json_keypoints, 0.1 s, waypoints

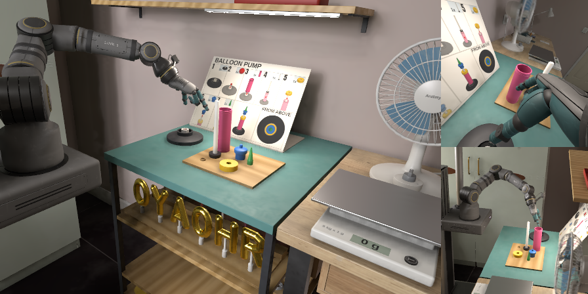R 542 -112 1019, 47 -3 -88, -6 -100 -1, 60, tips 13 -10 103, 13 89 104, 6 36 62. Base. Camera -267 -778 1300, 76 53 -38, 58 -81 5
{"arm": {"points": [485.4, -108.7, 1124.6, 544.7, -71.7, 1019.1, 539.5, -151.8, 1018.7], "thumb": [12.7, -10.3, 103.2], "index": [12.9, 88.9, 103.9], "middle": [5.6, 36.3, 62.5]}, "base": [0.0, 0.0, 0.000]}

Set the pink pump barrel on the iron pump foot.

{"arm": {"points": [516.5, -151.7, 1171.9, 548.6, -107.6, 1057.7, 556.3, -187.6, 1057.2], "thumb": [12.8, -10.4, 103.2], "index": [13.0, 89.1, 104.0], "middle": [5.6, 36.4, 62.6]}, "base": [0.3, 0.9, 0.000]}
